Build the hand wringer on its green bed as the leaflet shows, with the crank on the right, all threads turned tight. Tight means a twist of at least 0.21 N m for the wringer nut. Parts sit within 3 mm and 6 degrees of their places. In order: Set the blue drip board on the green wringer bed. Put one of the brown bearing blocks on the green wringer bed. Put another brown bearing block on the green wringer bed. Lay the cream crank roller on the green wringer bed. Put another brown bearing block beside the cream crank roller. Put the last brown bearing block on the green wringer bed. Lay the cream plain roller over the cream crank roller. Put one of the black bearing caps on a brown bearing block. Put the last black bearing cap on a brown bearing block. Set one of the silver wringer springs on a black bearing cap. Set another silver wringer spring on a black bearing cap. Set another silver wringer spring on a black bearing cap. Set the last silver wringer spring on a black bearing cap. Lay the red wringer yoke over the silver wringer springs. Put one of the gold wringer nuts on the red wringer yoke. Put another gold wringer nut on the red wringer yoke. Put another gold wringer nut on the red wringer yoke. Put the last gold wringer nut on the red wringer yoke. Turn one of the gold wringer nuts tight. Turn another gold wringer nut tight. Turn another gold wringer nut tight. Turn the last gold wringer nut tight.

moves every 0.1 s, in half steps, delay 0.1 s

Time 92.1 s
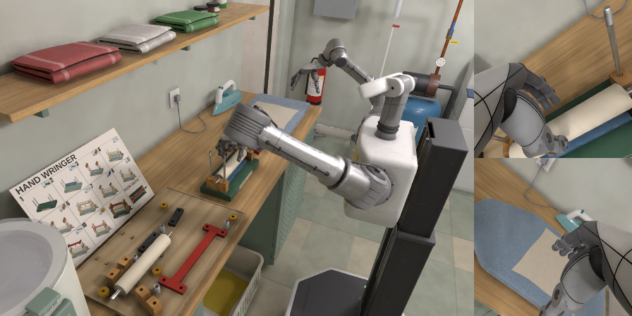C533 R584659657500600500406500535104t509490633i525612635m507613635r489613631e678663646 L496689553502600505591500459051t513483634i526416636m507415635r489455562e507607458

L494390476502492499500r500501506e536440465
L485410445504486498500t500499500r500501505e530456441
L478432415504482500500r500501504e524470417
L472454395504480500500e521486406
L469472385504480498500e520498401
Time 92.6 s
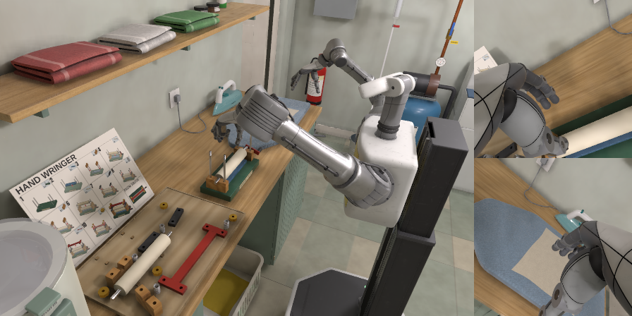C533 R585659657500600500406500535104t509490633i525612635m507613635r489613631e677663646 L493666541502600508595501469053t513484634i526415635m507414635r489456570e515593444

L468486383505478497500e520508401
L467492386505476497500e521514403
L466498384504474498500e523520407
L468504383504474500500e526524407
L469508381504474500500e530528407
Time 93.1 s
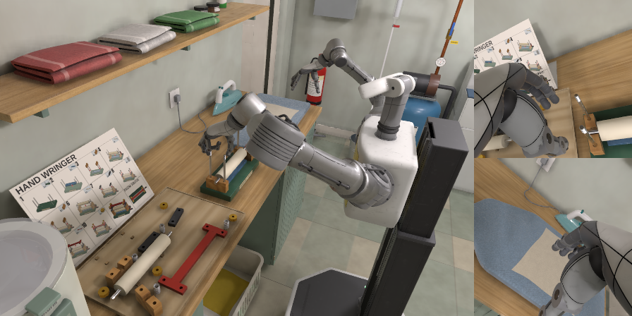C533 R585659657500600500406500535104t509490633i525612635m507613635r489613631e678663646 L484663513501599514599500489053t513484634i526415635m507414635r489457571e521595417

L469510381506474499500e533532413
L468510383506474499500e536536418
L469512385505474502500e539538423
L469516385505472502500e541540427
L470518387505472502500e540540434
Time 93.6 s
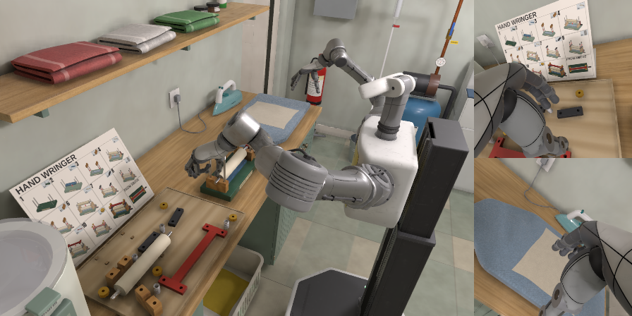C533 R585659657500600500406500535104t509490633i525612635m507613635r489613631e678663646 L475666483497598520599500512053t513484634i526415635m507414635r489457571e530604393

L470518387505472502500e542538437
L470520387505472502500e543538444
L470522387505474502500e546538446
L472524386506474503500e547536453
L473524388506474503500
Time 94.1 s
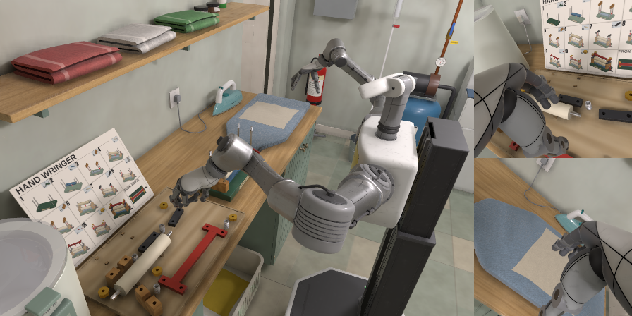C533 R585659657500600500406500535104t509490633i525612635m507613635r489613631e678663646 L466671455491597524593500536053t513484634i526415635m507414635r489457571e542614377

L471524389506474503500
L471528389505474504500
L472528391505474504500
L473532392505476504500
L472534391505476504500
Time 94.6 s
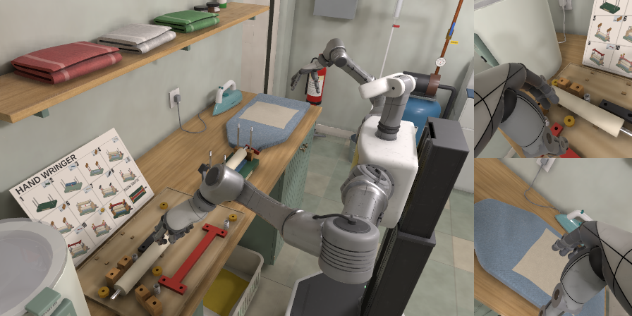C533 R584659657500600500406500535104t509490633i525612635m507613635r489613631e678663646 L457678426483595527583499556053t513484634i526415635m507414635r489457571e553623367

L473536392503476505500
L473540397503478505500
L475546400502480504500
L478546415502484504500
L485542442502488504500
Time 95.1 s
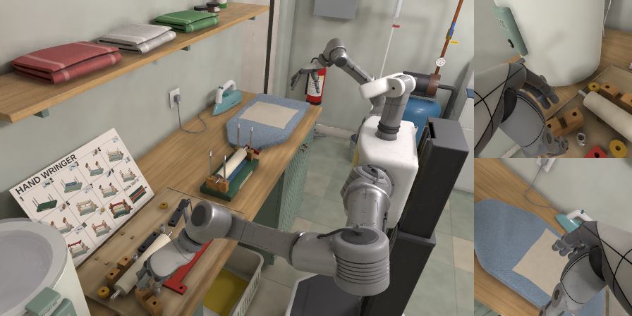C533 R584659657500600500406500535104t509490633i525612635m507613635r489613631e678663646 L449689399475593526571500571053t513484634i526415635m507414635r489457571e558626363

L492532468502492504500
L499516489
hold
L503498501
hold
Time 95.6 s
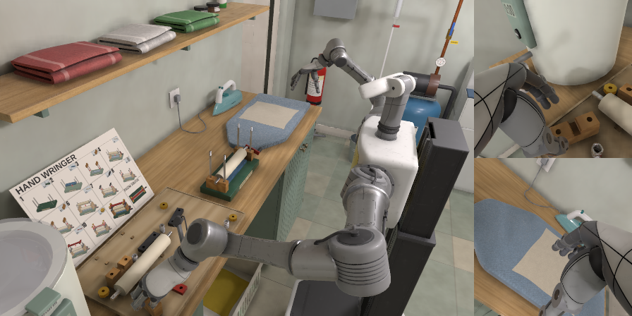C533 R584659657500600500406500535104t509490633i525612635m507613635r489613631e678663646 L447695394472593526568500574053t513484634i526415635m507414635r489457571e558627363

L502504499t500497500i500503500m500503500
L501520502500498500500t501495500i500505500m500505500
L501536502i500505500
L501550502t500498500i500501500m499501500
L501550502t501490498i499505499m499504499r500500499
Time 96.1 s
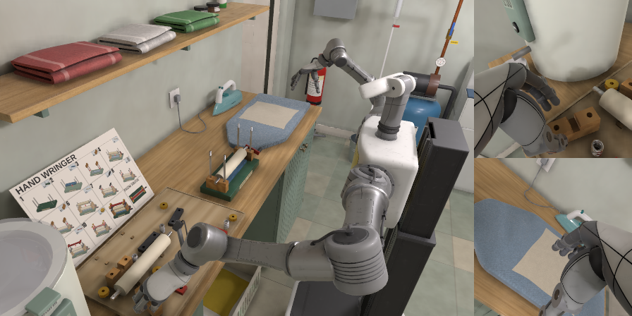C533 R584659657500600500406500535104t509490633i525612635m507613635r489613631e678663646 L447700394472593525567500574044t514479634i526419636m507419635r489457571e557627364

L503542501t500499500i500502500m500502500r500500501
L504528498t500495499i499504499m500503499r499500500
Lt499503501i500499501m500500501r500500501
L502502499i500499500
Lm500499501
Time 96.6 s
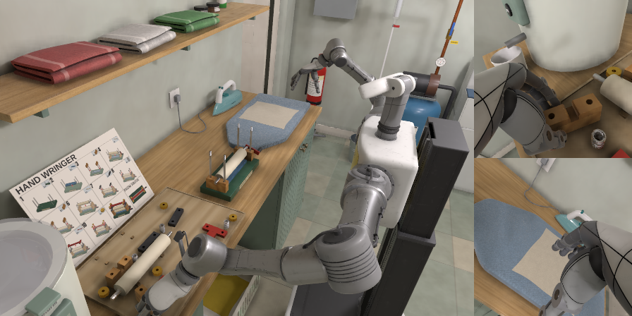C533 R584659657500600500406500535104t509490633i525612635m507613635r489613631e678663646 L447709394472593525567500574039t514477634i525421636m507421635r489457571e553627365

hold
Lt500497500i500503500m500503500
Lt501494500i500507500m500507500
Lt502491500i500510500m500510500
Lt502489500i500511500m500511500
Lt500497500i500502500m500501499
Lt500494498i499501499m500503498r500500499
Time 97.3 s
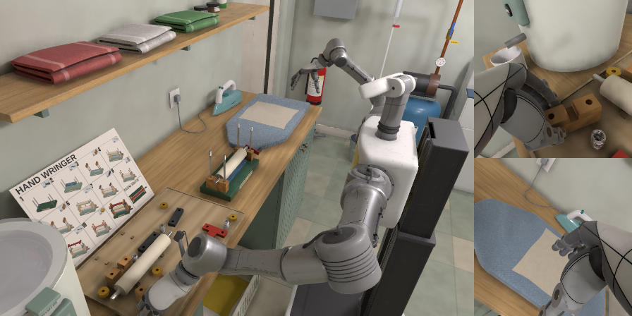C533 R584659657500600500406500535104t509490633i525612635m507613635r489613631e678663646 L447709394472593525567500574023t515470634i526430636m507430636r489457571e553627365

Lt501485495i499505498m500506497r500500497
Lt502479493i499510497m500510496
L502492499t501481494i499510497r500500497
L502474499t501480494i498512497m499512496r500500497
L503452505500504500500t501480494r500500497
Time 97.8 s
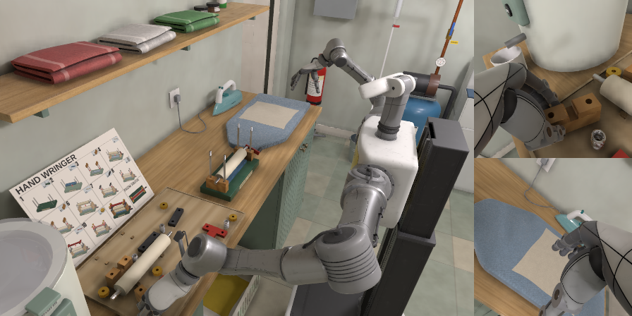C533 R584659657500600500406500535104t509490633i525612635m507613635r489613631e678663646 L447708394472593525567500574021t516467634i526430635m507430635r489457568e553627365

L507426517500514500500t501480493m499511496r500500497
L511412535500526500500t501479493i499510497r500499497
L517414559500532500500t501479493r500499497
L521422579500536500500t501479493r500499497
L525434591500538500500t501479493
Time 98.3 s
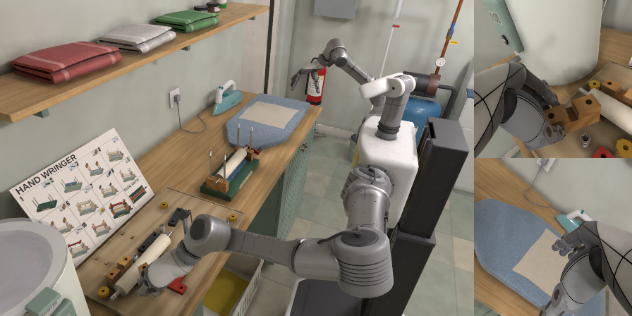C533 R585659657500600500406500535104t509490633i525612635m507613635r489613631e678663646 L449691401476593529578500563020t516468634i525431635m506431635r489456563e560627363

L527442594500540500500t501479493r500499498
L525448595500540500500t501479493
L525456595502542499500t501479493r500499499
L525462595502542499500t501479493r499499499
L526464593502540499500t501479493m500510496
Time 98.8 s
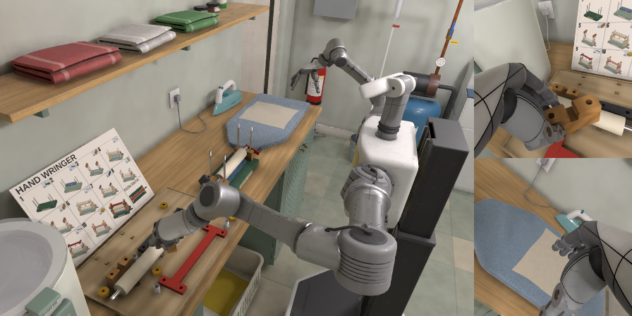C533 R584659657500600500406500535104t509490633i525612635m507613635r489613631e677663646 L456677425488593535594500533020t516468634i525431635m506431635r489454561e560625363

L526466593500540500500t501479493
L525470591502540499500t501479493
L524472589502540499500t501479493
L524474589502542499500t501479493
L522476590500542500500t501479493e460476528
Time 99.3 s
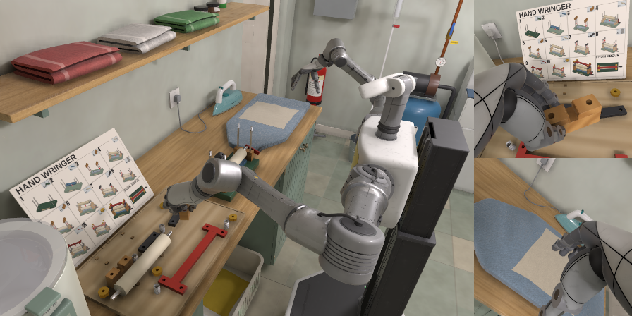C533 R584659657500600500406500535104t509490633i525612635m507613635r489613631e678663646 L463669449501593537600500498020t516468634i525431635m507431635r488454560e553622367

L523476587502540499500t501479493
L523476587502540499500t501479493
L522480585502540499500t501479493
L522480585502540499500t500479493
L523480587502540499500t500479493
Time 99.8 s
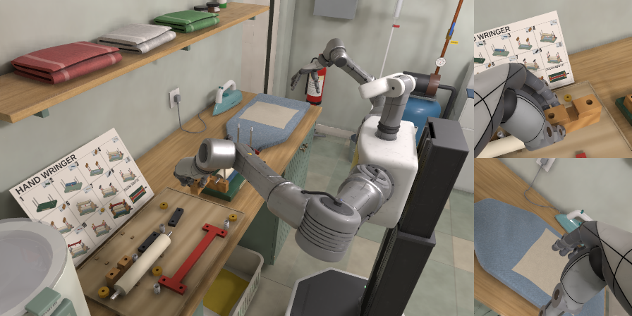C533 R585659657500600500406500535104t509490633i525612635m507613635r489613631e678663646 L470663472514593534592500462020t516468634i525431635m507431635r488454560e542616375

L523482587500540500500t500479493e451472553
L523484587501540502500t500479493e451472557
L523482587503538501500t500479493
L525484586502538499500t500479493
L525486586500540500500t500479493
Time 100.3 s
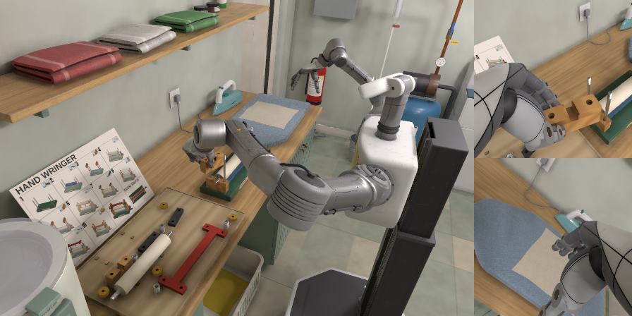C533 R584659657500600500406500535104t509490633i525612635m507613635r489613631e677663646 L476659495525593527573500432020t516468634i525431635m507431635r488454560e530610389

L523486587500540500500t500479493
L524486589502540499500t500479493e445496581
L525486591502540499500t500479493e447498584
L526486593502540499500t500479493e448504590
L527488594502538499500t500479493e449510597
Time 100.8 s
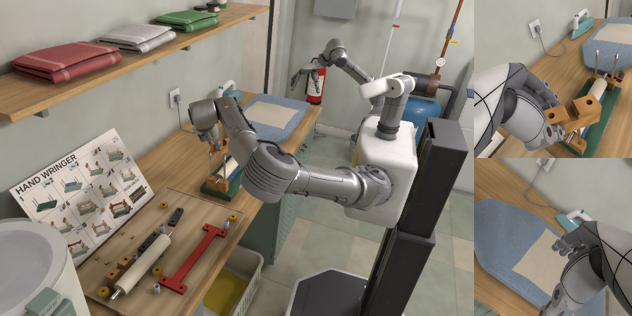C533 R584659657500600500406500535104t509490633i525612635m507613635r489613631e678663646 L483656518534593516544499410020t516468634i525431635m507431635r488454560e517608408

L527492594502538499500t500479493e454514601
L528490596500540500500t500479493e457516608
L529492598500540500500t500479493i499511496e462520617
L529492602503540501500t500479493e470522624
L531496606502538499500t500479493e479526633
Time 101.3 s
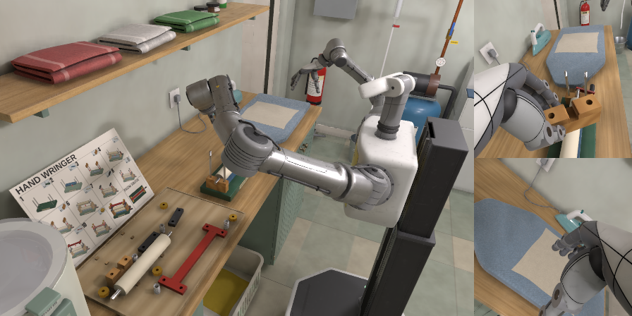C533 R584659657500600500406500535104t509490633i525612635m507613635r489613631e678663645 L490654543537593502509499400020t516468634i525431635m507431635r488454560e506611436

L532498608500538500500t500479493i498510497e488530644
L533502609500538500500t500479493e501530653
L534506608503538501500t500479493e516528656
L533512607503534501500t500479493e531530658
L529520591501528502500t500479493e539532642
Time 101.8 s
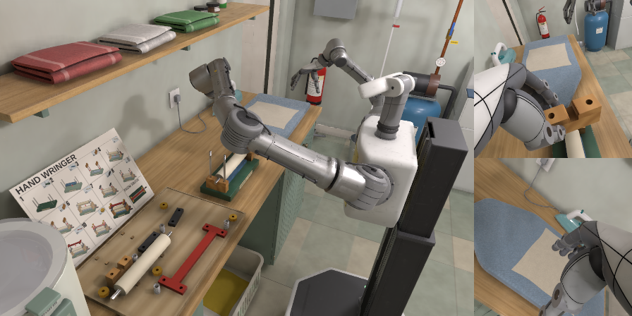C533 R584659657500600500406500535104t509490633i525612635m507613635r489613631e678663646 L498654571537593490474500403020t516468634i525431635m507431635r488454560e505618473

L519530558500520500500t500479493e532532605
L511528526500512500500t500479493
L505516504t500479493
L503502496t500479493
Lt500479493
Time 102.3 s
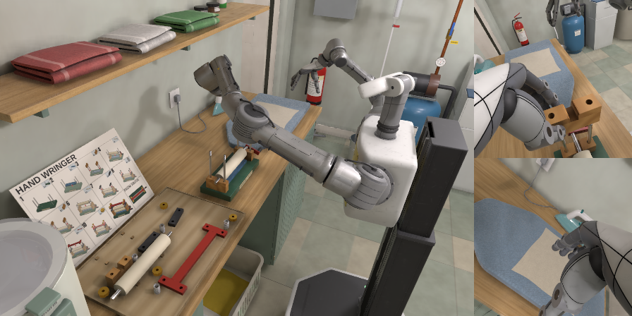C533 R584659657500600500406500535104t509490633i525612635m507613635r489613631e677663646 L503660585535592484458500409020t516468634i525431635m507431635r488454560e511624494

Lt500479493
Lt500479493
Lt500479494m499509497
L502498495t500479494
Lt499479493
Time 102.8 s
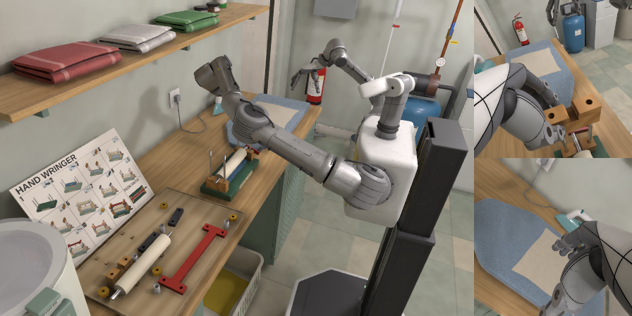C533 R585659657500600500406500535104t509490633i525612635m507613635r489613631e678663646 L503660585534593484459500409020t516468634i525431635m507431635r488454560e511624494

Lt499479493
Lt499479493m500510496
Lt499480493
Lt499480493
L503500494502502499500t499480493
L507502492503504496500t499480493
L505504493503502496500t499480493
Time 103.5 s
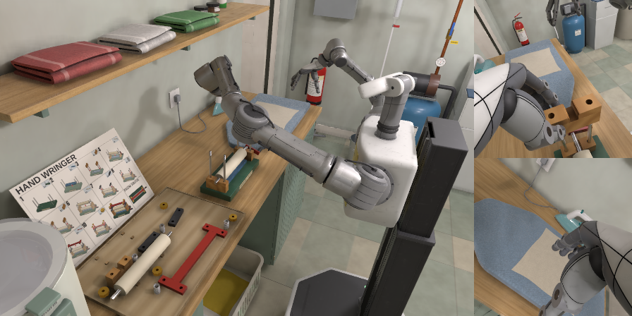C533 R585659657500600500406500535104t509490633i525612635m507613635r489613631e678663646 L503660585534593484458500409020t516468634i525431635m507431635r488454560e511624493

L504508495t499480493
L503510496t499480493
L504510498t499480493
L503510496t499480493
L503510496t499480493
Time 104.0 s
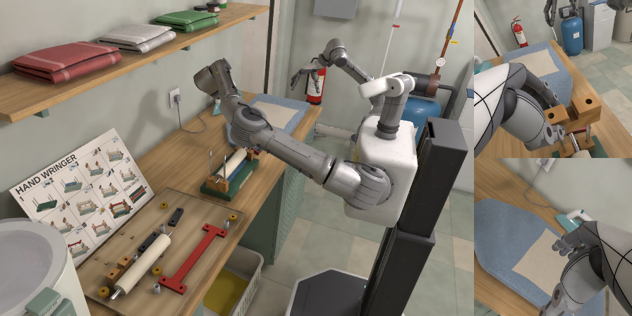C533 R585659657500600500406500535104t509490633i525612635m507613635r489613631e678663646 L503663585536592485458502409020t516468634i525431635m507431635r488454560e509626492

L502508495t499480493
L503508496t499480494
L503510496t499480494
L501510497t499480494
L501508497t499479493
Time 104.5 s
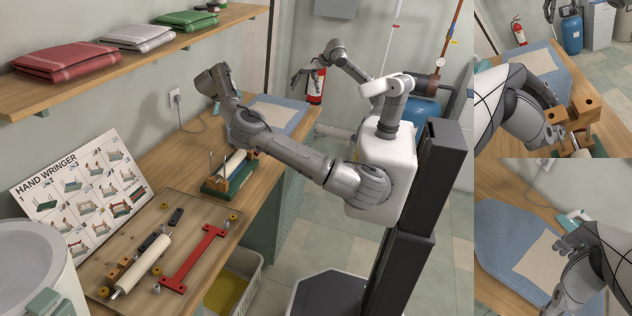C533 R585659657500600500406500535104t509490633i525612635m507613635r489613631e678663646 L504666584536592485458502409021t516468634i525431635m507431635r488454560e509628492

L503508496t499479493
L503506496t499479493
Lt498480493
Lt498480493
Lt498480493
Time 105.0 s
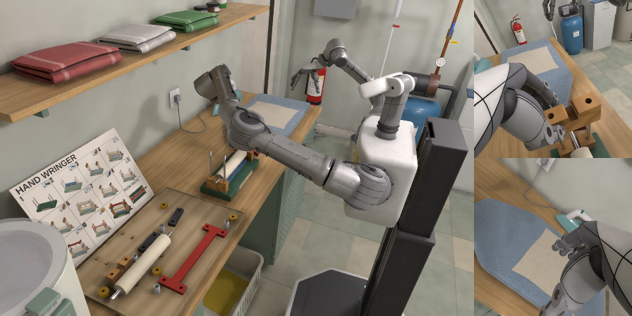C533 R585659657500600500406500535104t509490633i525612635m507613635r489613631e678663646 L503668585536592485458502409020t516468634i525431635m507431635r488454560e508629492

Lt498480494i499510497
L503514496t498480494
L503534496t498480494
L503558496t498479494e495528503
L503578496t498479493m499509497e491538500
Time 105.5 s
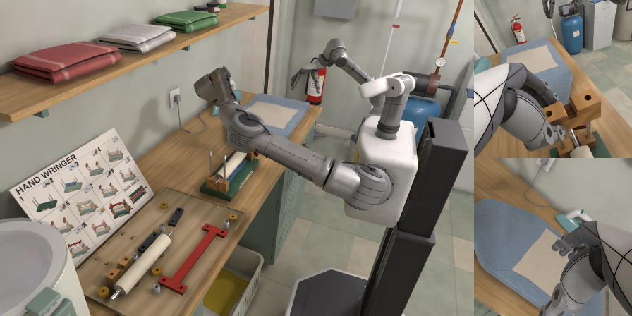C533 R585659657500600500406500535104t509490633i525612635m507613635r489613631e678663646 L503671585536592485458502409020t516468634i526431635m507431635r488454560e508630491

L501588497t498479493e492546497
L501584497t498480493e493548499
L502560495t498481493i499512496m500507497e496534502
L503536494t498481494
L504516495t498482494
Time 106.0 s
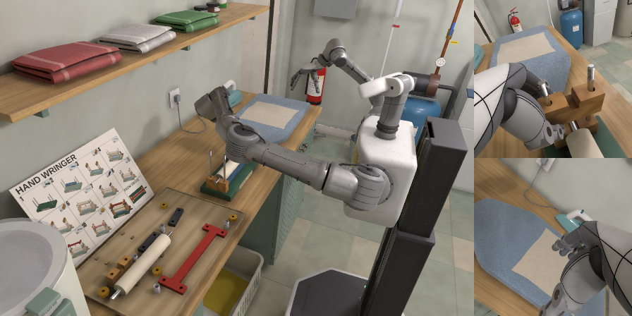C533 R584659657500600500406500535104t509490633i525612635m507613635r489613631e678663646 L503691585536592485458501409019t516466633i526430635m507433635r488454560e505640490

Lt498482494
Lt498482494
Lt498482494
Lt498482494
L503494496501502502500t498482494
L501490497t497482494
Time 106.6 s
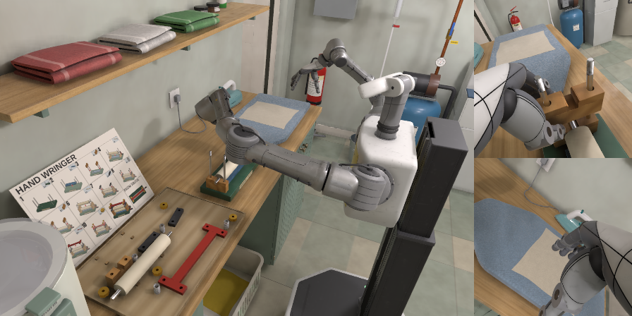C533 R585659657500600500406500535104t509490633i525612635m507613635r489613631e678663646 L503692584536592485458501409019t516466633i527430635m507433635r488454560e505641490

L501486497499502503500t497482494
L503484496499502503500t497482494
L503482496500502504500t497482494
L503484496t497482494
L503484496499502503500t497482494
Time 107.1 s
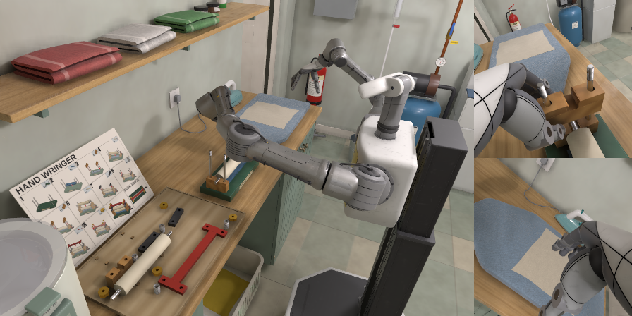C533 R585659657500600500406500535104t509490633i525612635m507613635r489613631e678663646 L503689585533593483457499410019t516466633i527430635m507433635r488454560e506639491

L503486496499502503500t497482494
L503486496499502503500t497482494
L503484496499502503500t497482494
L503484496499502503500t497482494
L501484497499502503500t497482494
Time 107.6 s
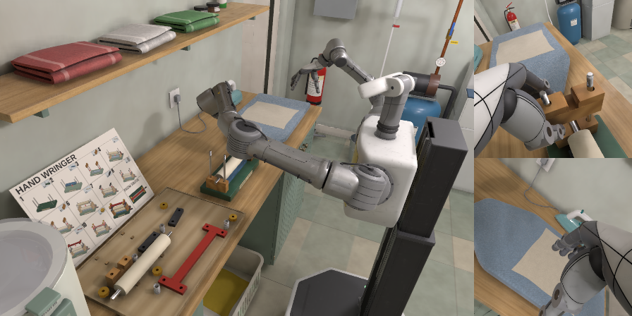C533 R584659657500600500406500535104t509490633i525612635m507613635r489613631e678663646 L503686585531593482456497410019t516466633i527430635m507433635r488454560e506637491

L500484496499502503500t497482494
L500484496499502503500t497482494
L500482496499502503500t497482494i497513496
L503498496500500500500t497482494
Lt497482495
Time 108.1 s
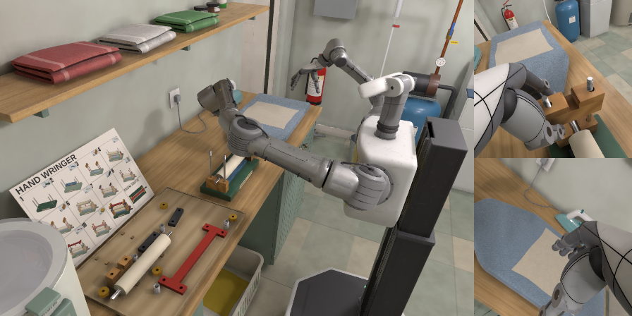C533 R584659657500600500406500535104t509490633i525612635m507613635r489613631e678663646 L503685585529594480455495411019t516466633i526430635m507432636r488454560e507635492

Lt497482494
Lt497482494
Lt497482494
Lt497482494
L502496495501500502500t497482494
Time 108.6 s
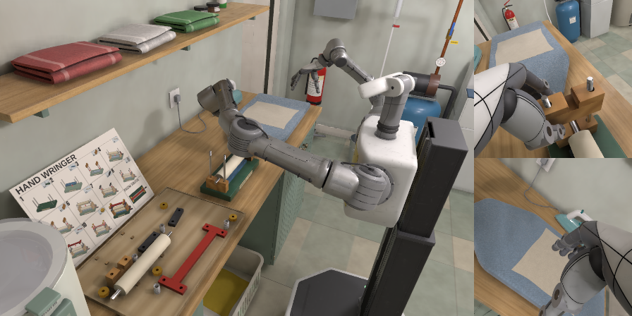C533 R585659657500600500406500535104t509490633i525612635m507613635r489613631e678663646 L503685585529594480455495411019t516466633i526430635m507433635r488454560e507635492

L500492496t497482494
L500488496t497482494
L503484496500500500500t497482494
L503480496t497482494
L503500496t497482494
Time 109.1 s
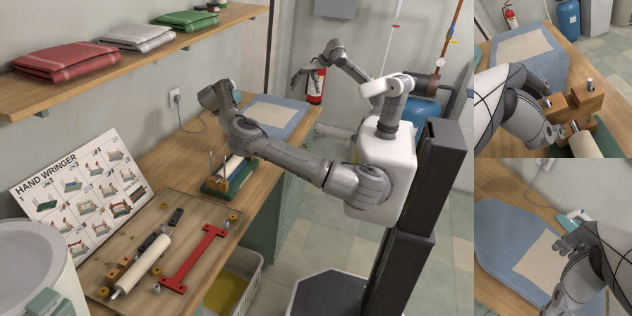C533 R584659657500600500406500535104t509490633i525612635m507613635r489613631e678663646 L503683585529594480456495411019t516466633i526430635m507433635r488454560e507635492

Lt497482494
Lt497482494
Lt497482494
Lt497482494
Lt496482494
L501508497499500498500t496482494
L501524497t496482494
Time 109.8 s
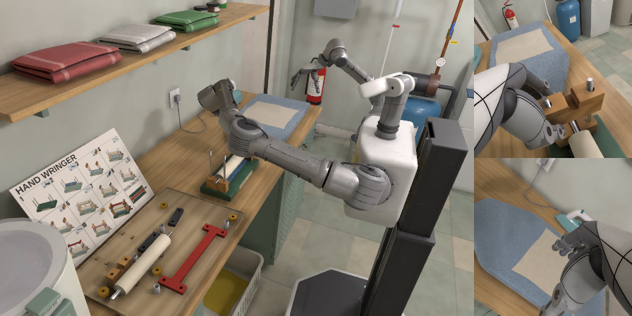C533 R585659657500600500406500535104t509490633i525612635m507613635r489613631e678663646 L503684585529594480456495411019t516466633i526430635m507433635r488454560e507635492

L501544497498498496500t496482494
L503560496497498495500t496482494
L503562496497498495500t496482494
L503546496t496482494e503524514
L502526495t496482494m500505498e502510512
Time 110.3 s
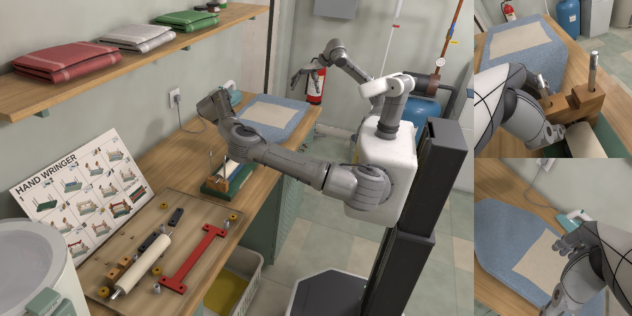C533 R584659657500600500406500535104t509490633i525612635m507613635r489613631e678663646 L503696585533592478457494410018t516467634i526430635m507433634r488454560e507643494

L501524493498500501500t502479493i498510497m499506498e502512508
L499522494t502479493m499506499
Lt502480494
Lt501486495
L500512496t501486495i500503500
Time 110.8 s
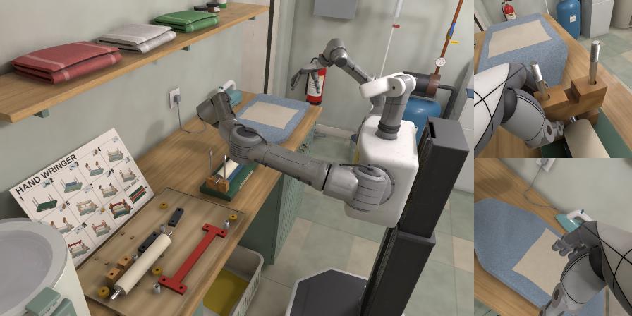C533 R585659657500600500406500535104t509490633i525612635m507613635r489613631e678662646 L503698585533592479457495410005t517461632i524439632m506440629r488454560e507644495

L500508496t501486495m500502503
L500502496t501485495
L500498496t501485495i500504499m500503503
L503496496497500499500t501485495i500505498m500504501
L503492496t501485495i499506498m499505500
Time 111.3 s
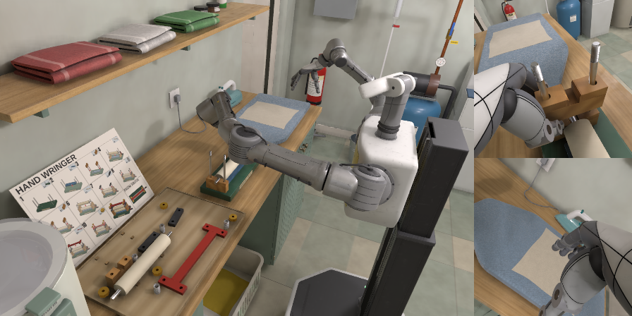C533 R584659657500600500406500535104t509490633i525612635m507613635r489613631e677663646 L503697585533592479457495410005t517460632i524438634m507439630r488454560e507643494

L503490496t501485495i499506498
L503486496t501484494
L503482496t501484495i499507498m500507498
L503498496500500500500t501485495i499508498m500508497
L504502498t501485495m500509496
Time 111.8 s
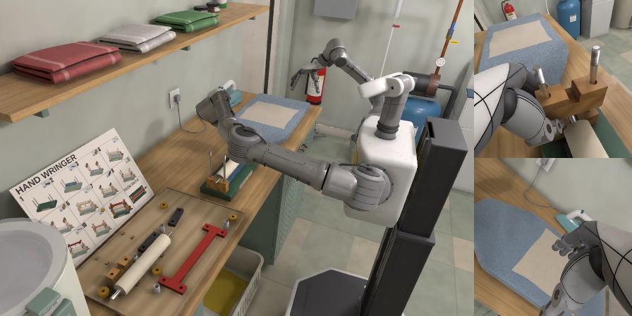C533 R584659657500600500406500535104t509490633i525612635m507613635r489613631e677663646 L503696584534592478457494410004t517459632i525438634m506439633r488454560e507643494

Lt501485495m500510496
Lt501486495m500510495
Lt501486495
Lt501485495
Lt501486495i500505498
L503498496497500499500t500494498i500501500m499506497
Lt500494498m499507497
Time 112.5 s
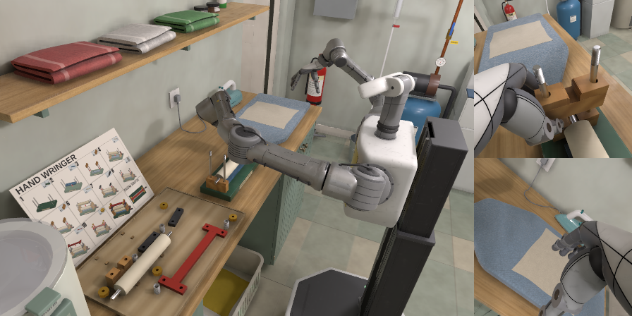C533 R584659657500600500406500535104t509490633i525612635m507613635r489613631e678663646 L503696585534592478457495410001t517458632i525441633m507440633r488454560e507643494

Lt500496499i500499500m500505497
L503498496t500496499m500504498
Lt500496499
Lt500498499m500502499
Lt500499500m500500501
Lt500501500m500499500
Li500499500
Lt500501500m500499500
Lt500501500i500498501m500499500
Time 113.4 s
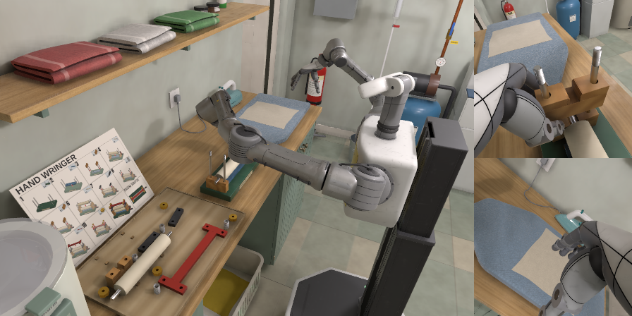C533 R585659657500600500406500535104t509490633i525612635m507613635r489613631e678663646 L503696585534591477457494410006t517461633i525439634m506439633r488454560e507643495

Lt499505500i500495501m500494501r500500501
Lt499508500i500493501m500491501r500502505
Lt499508501i500494501m500489502r501503507
Lt499504501i501495501m500490502r501503507
Li501496501m500492503r501501506
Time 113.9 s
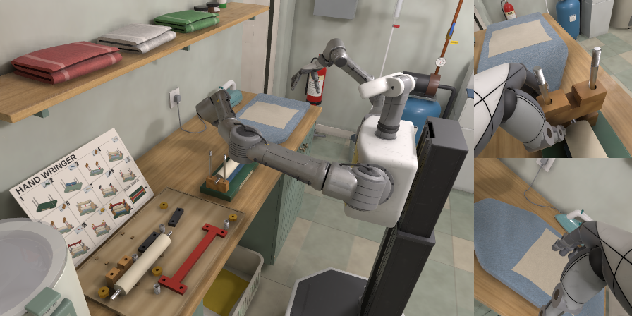C533 R585659657500600500406500535104t509490633i525612635m507613635r489613631e678663646 L503696584534591477457494410022t515469634i525431635m506431634r489456566e507643495

Li501497500m500497501r500500504
L501500497m500503500
L501504497i500501499r500500501
L499506498r500500501
L499506498
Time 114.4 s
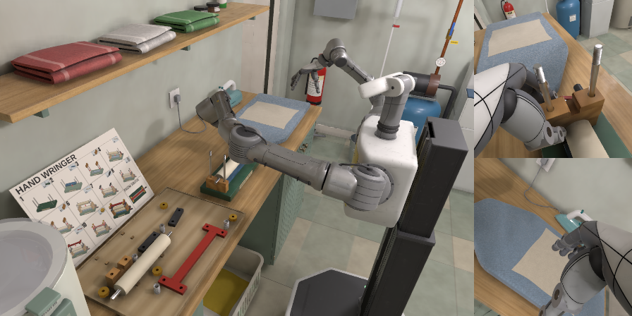C533 R585659657500600500406500535104t509490633i525612635m507613635r489613631e678663646 L503697585534591477457494410025t515470634i526428635m506428635r489457571e507644495

L497506499i500501500
L499508498m500501500
L499508498
L499506498m500502500
L499504498
